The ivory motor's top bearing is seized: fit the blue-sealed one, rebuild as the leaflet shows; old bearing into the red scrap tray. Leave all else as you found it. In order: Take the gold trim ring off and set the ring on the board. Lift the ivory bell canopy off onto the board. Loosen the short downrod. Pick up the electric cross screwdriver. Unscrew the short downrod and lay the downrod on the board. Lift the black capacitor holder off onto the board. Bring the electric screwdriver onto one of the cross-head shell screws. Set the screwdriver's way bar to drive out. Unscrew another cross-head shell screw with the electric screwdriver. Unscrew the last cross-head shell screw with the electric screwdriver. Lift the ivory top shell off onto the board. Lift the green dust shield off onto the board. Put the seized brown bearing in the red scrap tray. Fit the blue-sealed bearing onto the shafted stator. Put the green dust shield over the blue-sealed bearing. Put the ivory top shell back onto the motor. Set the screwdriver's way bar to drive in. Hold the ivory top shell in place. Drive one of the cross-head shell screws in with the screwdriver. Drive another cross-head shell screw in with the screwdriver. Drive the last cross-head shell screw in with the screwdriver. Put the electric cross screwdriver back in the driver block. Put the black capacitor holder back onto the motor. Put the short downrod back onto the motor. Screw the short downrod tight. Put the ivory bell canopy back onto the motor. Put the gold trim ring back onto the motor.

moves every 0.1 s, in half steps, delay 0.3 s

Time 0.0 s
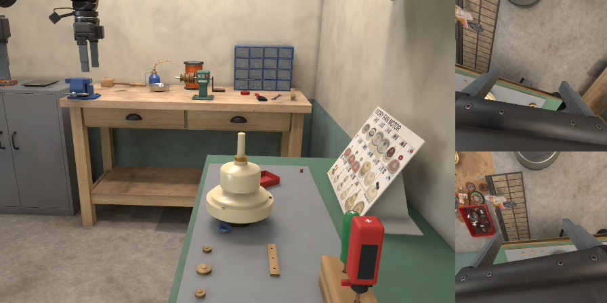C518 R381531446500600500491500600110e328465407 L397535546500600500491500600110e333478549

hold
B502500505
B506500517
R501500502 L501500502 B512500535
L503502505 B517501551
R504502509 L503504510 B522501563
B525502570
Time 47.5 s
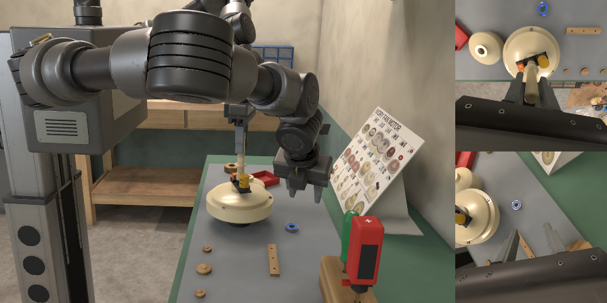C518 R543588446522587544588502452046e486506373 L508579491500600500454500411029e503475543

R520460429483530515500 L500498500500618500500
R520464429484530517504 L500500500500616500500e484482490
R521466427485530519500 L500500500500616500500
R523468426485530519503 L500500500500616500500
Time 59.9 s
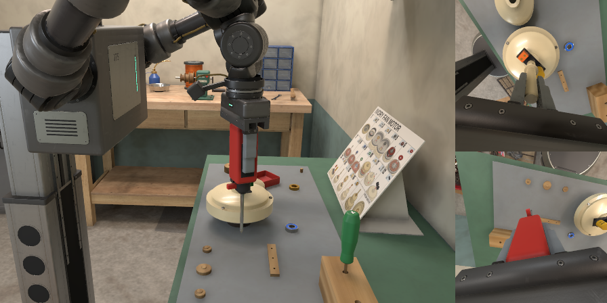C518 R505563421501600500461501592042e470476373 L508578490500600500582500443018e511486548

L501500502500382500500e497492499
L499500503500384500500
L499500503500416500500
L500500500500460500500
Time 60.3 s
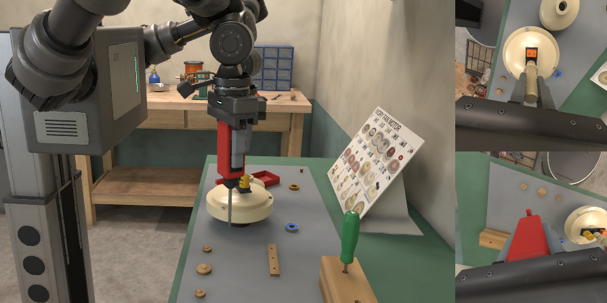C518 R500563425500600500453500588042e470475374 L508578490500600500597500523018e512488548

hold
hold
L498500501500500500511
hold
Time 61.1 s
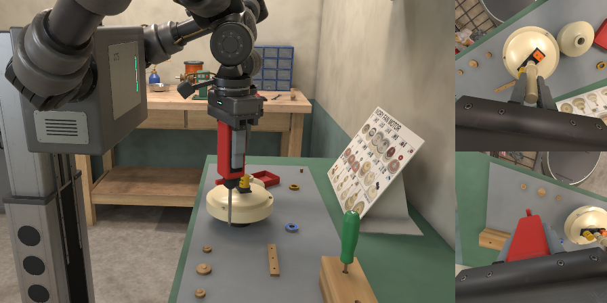C518 R501563425500600500453500588042e471475374 L508578490500600500569500573025e512489549

R500498500500426500500e499496503 L498498501500576500500e491482496
R500496500500396500500 L498500501500606500500
R500496500500388500500e497494504 L500500500500614500500
R498496501500386500500 L500500500500616500500
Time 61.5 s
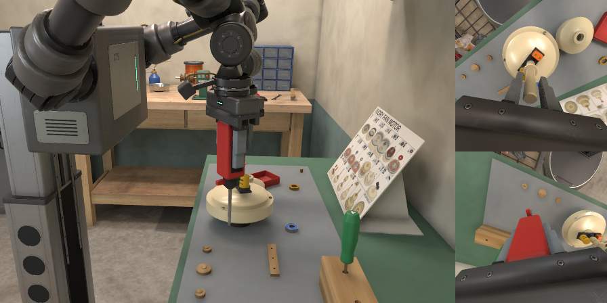C518 R500563426500600500441500581042e471475374 L508578491500600500578500562029e512489549

R499498503500388500500 L500498500500616500500e488478495
R499498503500386500500 L498500501500616500500
R500498500500386500500e499496503 L498498501499616498500
R500496500500388500500 L500500500500614500500
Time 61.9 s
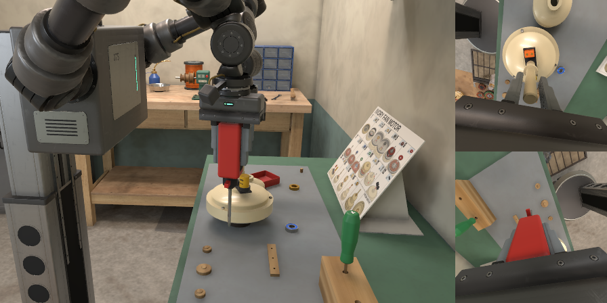C518 R500563425500600500401500515042e470475375 L508578491500600500599500487029e510485548

R500496500500386500500e496494502 L500498500500614500500e487480493
R498498501502386499500 L500500500500614500500
R498498501502386499500e497498499 L498498501500616500500
R498498501500386500500 L498500501500616500500
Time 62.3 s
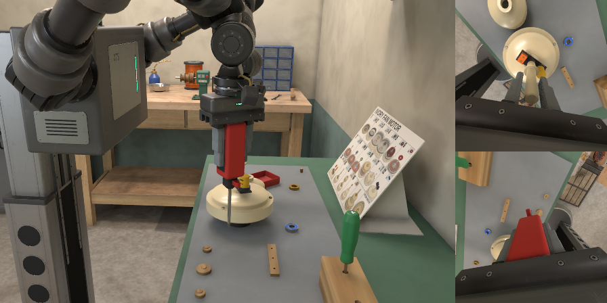C518 R501563426500600500427500431042e470474375 L508578490500600500550500413029e507480546

R500498500499386498500e499494503 L498500501500616500500e487480493
R501498502500386500500 L500500500498616501500
R501496502500386500500 L500498500500614500500
R498498501500388500500e496496502 L500498500500614500500e484480490
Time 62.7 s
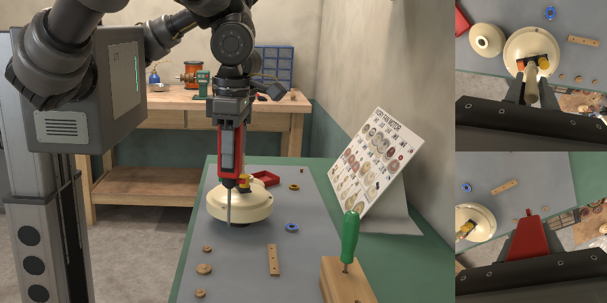C518 R500563425500600500489500401042e470474375 L508578490500600500480500402029e506477545

R498498501502388499500 L501500502500616500500
R498498501500418500500 L498500501500616500500
R500496500500460500500 L498498501500616500500e486482489
L498500501500614500500
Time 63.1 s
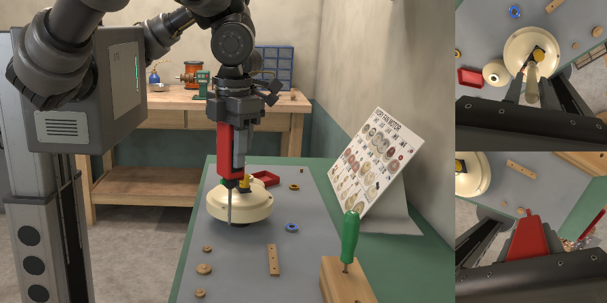C518 R501563426500600500564500423042e470474375 L508578490500600500415500447029e503474543

R500498500 L500500500500616500500
R498498501500500500500 L500500500500614500500e483484488
L500498500498612501500
L500498500500582500500
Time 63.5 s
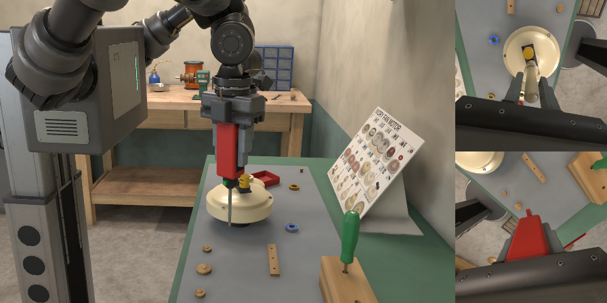C518 R501563426500600500582500443042e470474375 L508578491500600500403500526029e500470541

L498500501500538500500
R500498500
L501500502500500500480
L500500500500500500500
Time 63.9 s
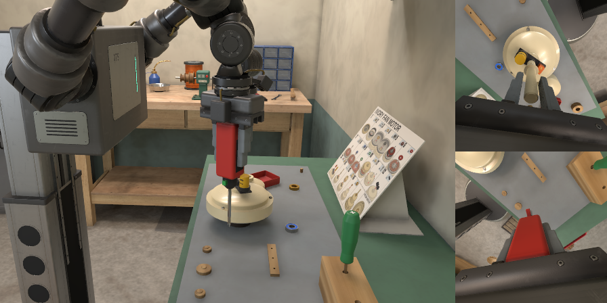C518 R500563426500600500583500444042e470474375 L508578490500600500441500580029e497467539

hold
hold
L498498501500498500500
L498498501500468500500
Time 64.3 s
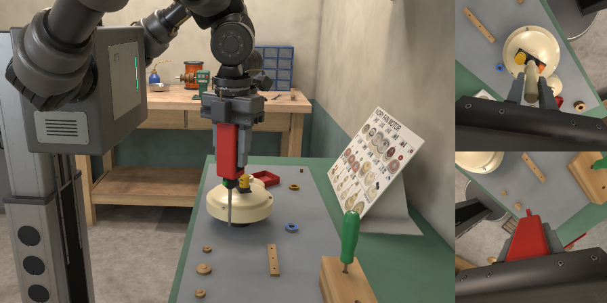C518 R501563425500600500583500443042e470474375 L508578490500600500441500581019e497467539

L500498500500424500500e508506507
L500498500500394500500
L500498500498386501500
L498498501500384500500e514514515
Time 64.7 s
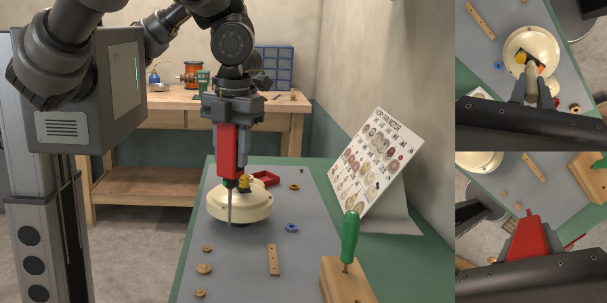C518 R501563425500600500582500443042e470474375 L508578490500600500430500571018e497468539

L500498500500384500500
L498498501499384498500
L498498501499384498500e515514512
L501498502499384498500
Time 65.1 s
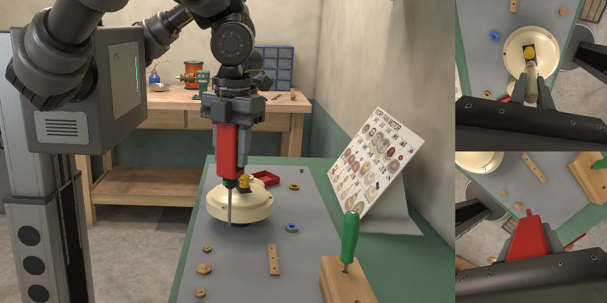C518 R501563426500600500582500443042e470474375 L508578490500600500400500499018e500471541

L500498500500386500500
L500498500500386500500e512516510
L500498500499386498500
L501498502499384498500
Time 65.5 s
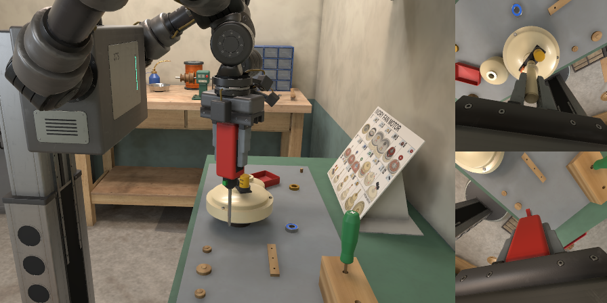C518 R500563425500600500582500443042e470474375 L508578490500600500433500426018e503474543

L501498502500384500500e510514506
L501498502500386500500
L500498500502386499500
L500498500502384499500
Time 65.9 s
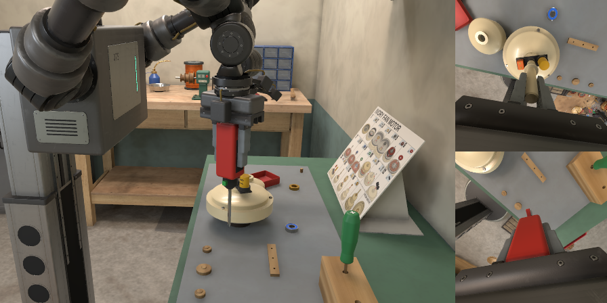C518 R500563425500600500582500443042e470474375 L508578490500600500508500400018e506478546

L501498502502384499500e508516503
L499498503502386499500
L499498503502384499500
L499498503502384499500e507514501
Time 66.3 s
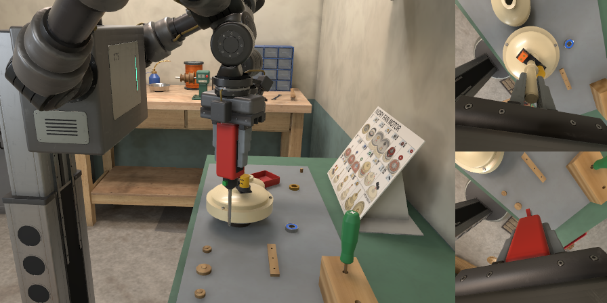C518 R501563425500600500582500443042e470474375 L508578490500600500584500445018e509483547

L501498502500386500500
L498500501500386500500
L498500501500386500500e505512502
L500496500500416500500
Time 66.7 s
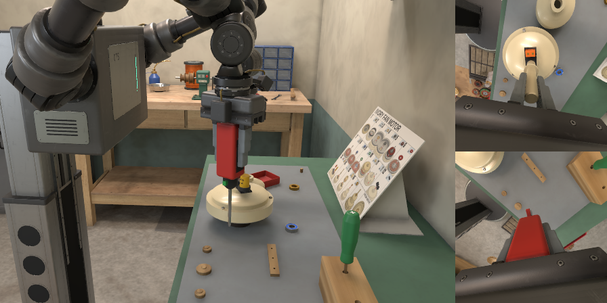C518 R501563425500600500582500443042e470474375 L508578491500600500599500514018e510485548

L498492501500462500500
L498490501
L498488501
hold
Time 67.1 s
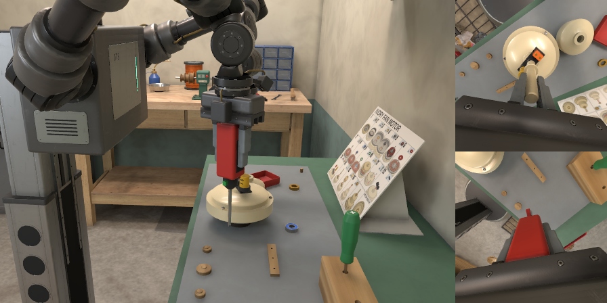C518 R501563425500600500583500443042e470474375 L508578490500600500569500572018e511488549

hold
hold
L500486500
L499470503
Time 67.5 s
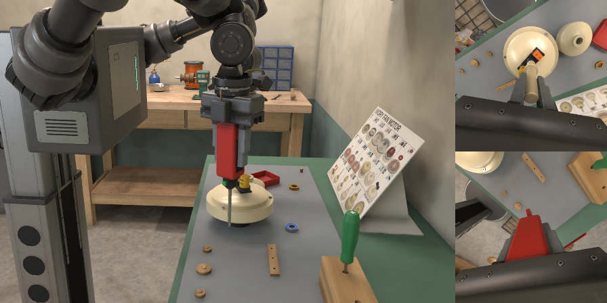C518 R501563426500600500583500443042e470474375 L508576491500600500568500573018e511487549

L499452512500502500500
L496444524500504500500e479454526
L497462542500506500500e478450540
L497488562500508500500e488470555
L497512582500512500500e501496573
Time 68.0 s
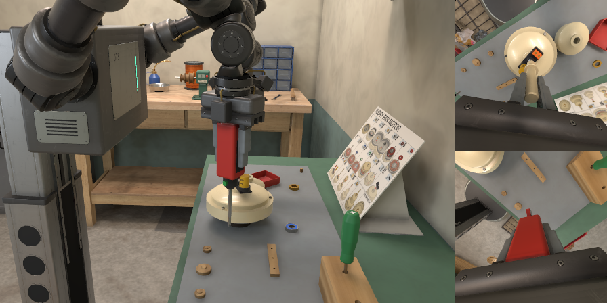C518 R501563425500600500582500443042e470474375 L508569492500600500569500572018e509481552

L496522598500514500500e505510589
L494526608501516502500e502516597
L493526611501516502500e497518600
L495526610500516500500e490520601
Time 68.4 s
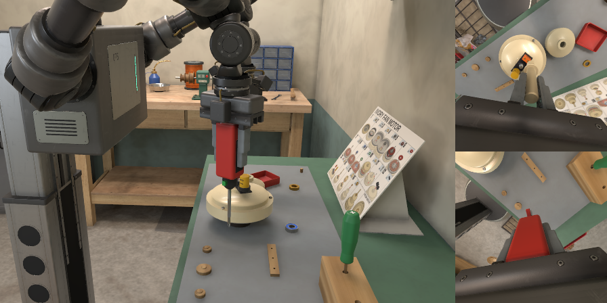C518 R500563425500600500582500443042e470474375 L508567503501600500573500568018e507477562

L495526610502516499500e484522602
L495526610502518499500e478524603
L493526611500518500500e470528605
L494526608500516500500e464530603
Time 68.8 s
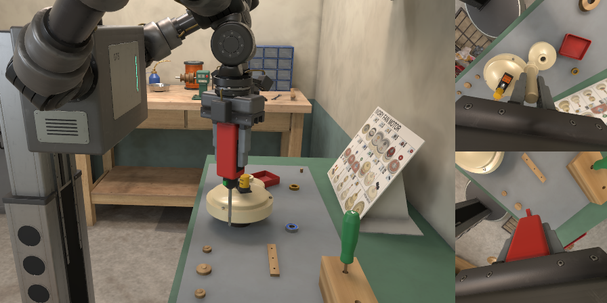C518 R501563426500600500583500443042e470474375 L507573525500600499580500560018e507481583

L494526608500516500500e457534602
L494526608502516499500e452536600
L494526608502516499500e444538598
L495528610503516501500e439544596
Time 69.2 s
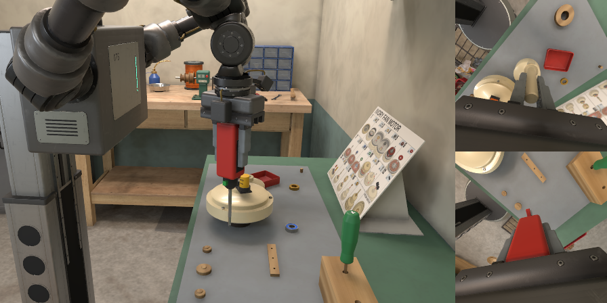C518 R501563426500600500582500443042e470474375 L506579548500600499587500549018e501487605

L494530608501516502500e432544588
L494542590500514500500
L497554564502510499500
L497550535
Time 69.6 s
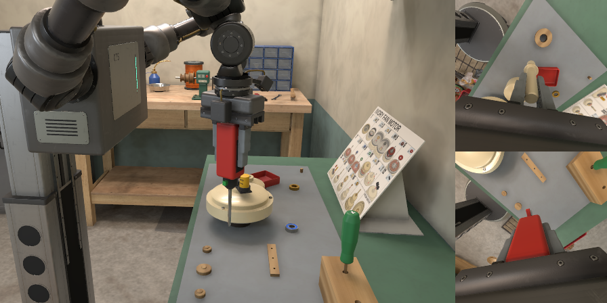C518 R501563425500600500582500443042e470474375 L505585573500600500593500537018e486498630

L501536511
L500518500
hold
hold
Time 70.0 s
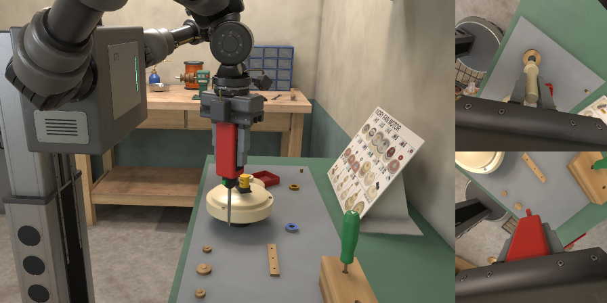C518 R500563426500600500582500443042e470474375 L504594584500600500595500532018e482505636

hold
L500510500
L502522499
L502530499
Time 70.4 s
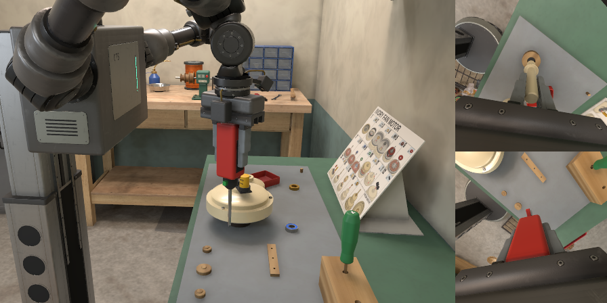C518 R500563426500600500582500443042e470474375 L504597584500600500595500532018e482506636

L500528500
L498526501
L498524501
L500526500
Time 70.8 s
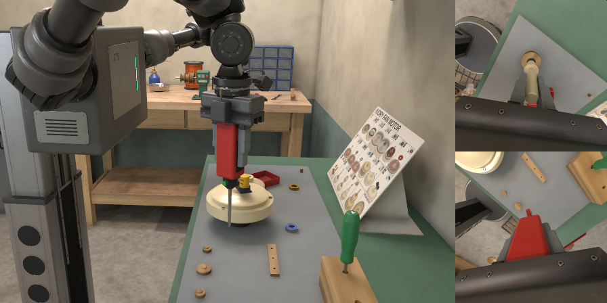C518 R501563426500600500583500443042e470474375 L504601584500600500595500532018e483508636

L500528500
L500524500e504510500
L500518500e503506501
L498510501e501502502
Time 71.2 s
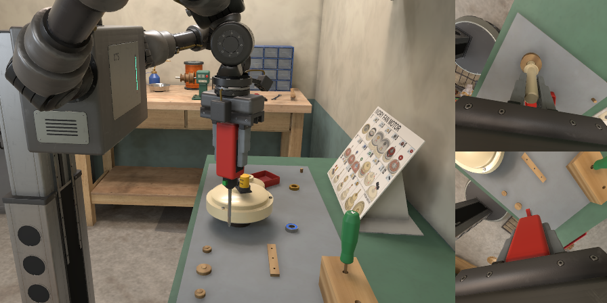C518 R501563426500600500582500443042e470474375 L504607584500600500595500532018e485513635

hold
hold
hold
L500500500500500500511
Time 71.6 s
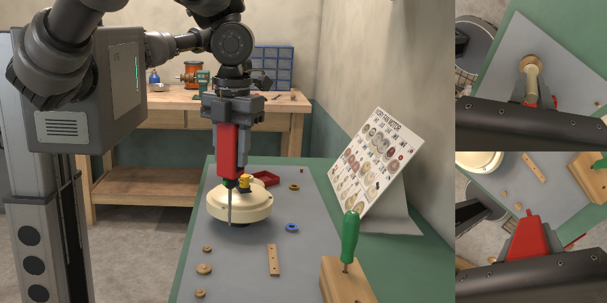C518 R501563426500600500582500443042e470474375 L504611585500600500595500532018e485514635

hold
hold
hold
hold
hold
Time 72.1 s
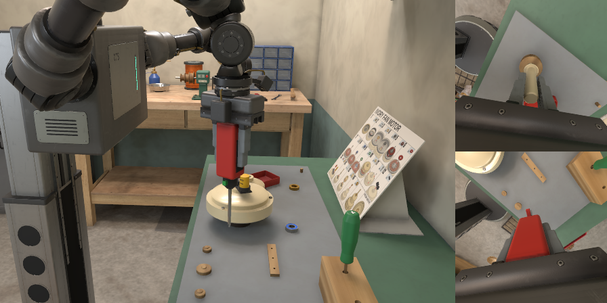C518 R501563426500600500582500443042e470474375 L504611584500600500595500532028e485514635

L499492498
L499480498
L500458500
L499432503
L499416494
L499414480e495442489
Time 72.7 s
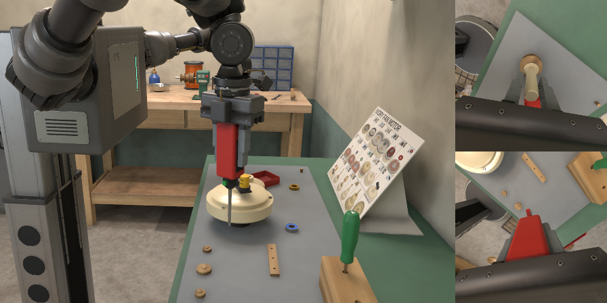C518 R501563426500600500582500443042e470474375 L504608584500600500595500532029e485512635

L502434459
L503466436
L503490413500500500503
L503502400
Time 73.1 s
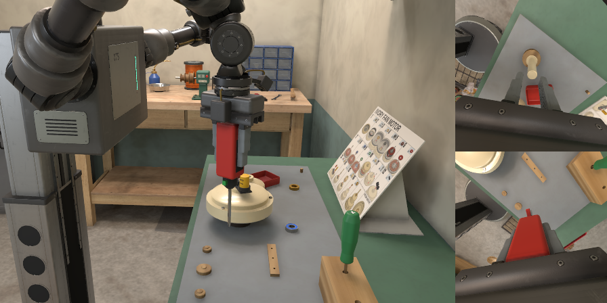C518 R500563426500600500582500443042e470474375 L504594583500600500595500532029e482504635

L505502390498500501504e576478397
L503502386
L503502386
L503504386
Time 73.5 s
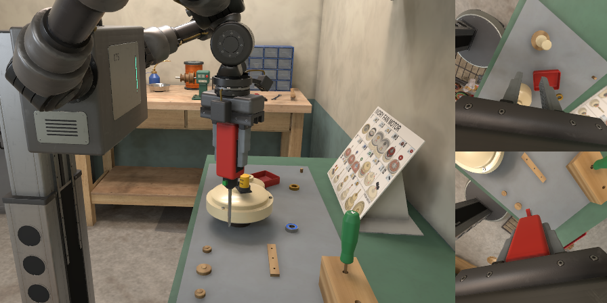C518 R501563426500600500582500443042e470474375 L505589567501600500595499532032e494498622

L502504389
L504504388500502500503e538492385
L504504388500502500504
L503502386
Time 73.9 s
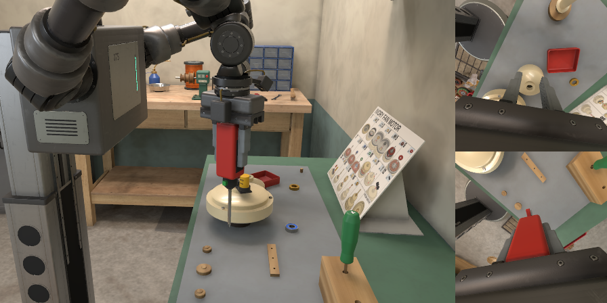C518 R501563425500600500582500443042e470474375 L506590543500600500595500532033e508495599

L502502389
L504502388
L504504393e502504398
L504502402497500499503e494504404
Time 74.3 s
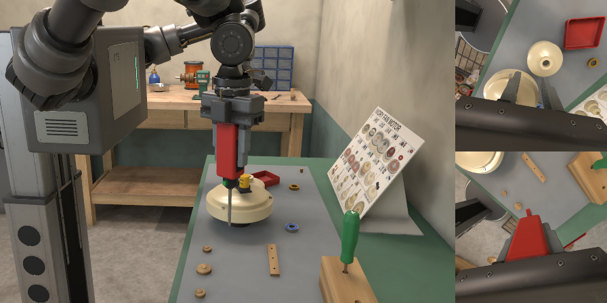C518 R501563425500600500583500443042e470474375 L507591520500600501595500531037e514495574

L502502420
L500502446
L501500470
hold
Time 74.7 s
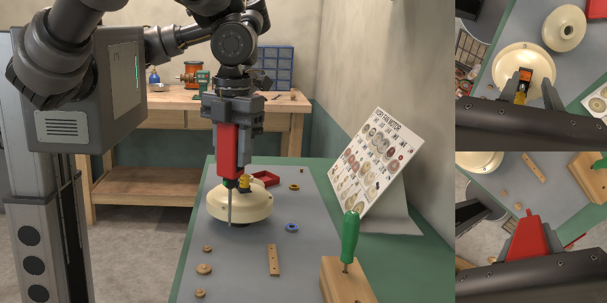C518 R501563425500600500583500443042e470474375 L508591498500600501595500531040e515496553

hold
hold
hold
L500510500
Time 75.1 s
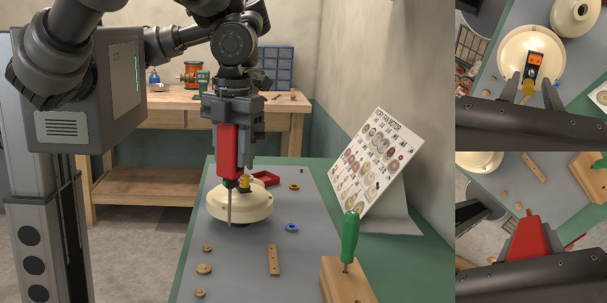C518 R501563425500600500582500443042e470474375 L508592490500600500595500531040e514497546

L500522500
L500536500
L500544500
L500538500
